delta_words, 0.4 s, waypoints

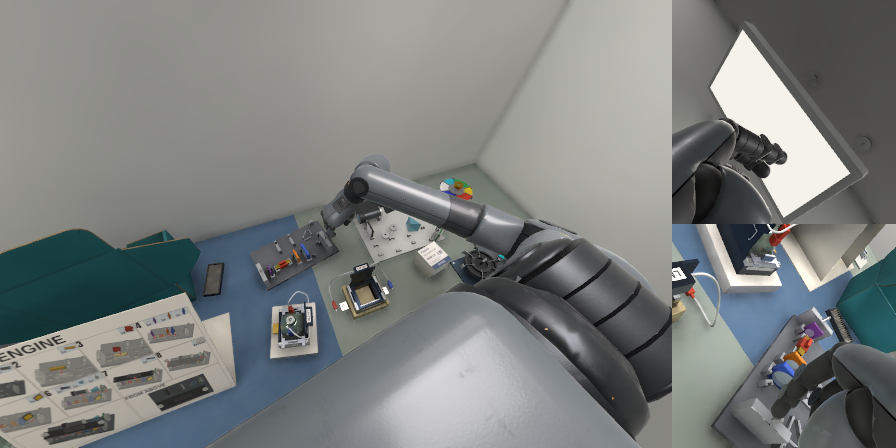R 9 607 428, 0 96 28, -84 15 -52, 20, tips 17 21 123, 26 72 125, 6 43 74, -13 40 67. L -417 -138 53, 39 -76 53, 87 49 5, 96, tips 17 13 122, 29 -106 123, 6 -107 125, -18 -107 121. Base. Head -30 54. Camera 1575, 0 81 59, 100 0 0

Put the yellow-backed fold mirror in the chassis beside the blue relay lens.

R right 54 away 29 tipnear 13 cw 21 tipright 7 close 1t500500500i500499500m500500500r500500500 L right 0 B500500500
